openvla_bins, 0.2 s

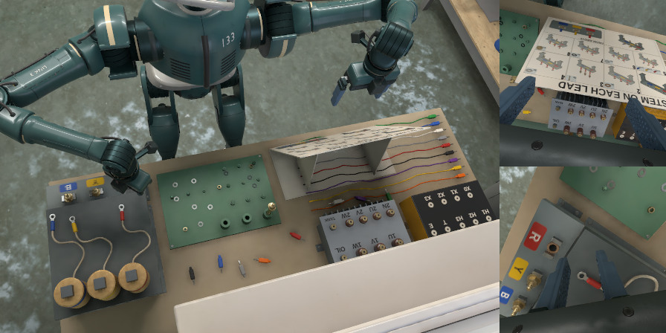R -317 57 1060, -12 38 92, 87 49 -9, 32. L 271 -177 986, -11 38 92, 96 -19 20, 110. Base. Camera 1987, 11 -38 -92

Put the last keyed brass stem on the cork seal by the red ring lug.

166 130 128 126 135 146 75 128 128 128 128 128 128 255 128 128 128
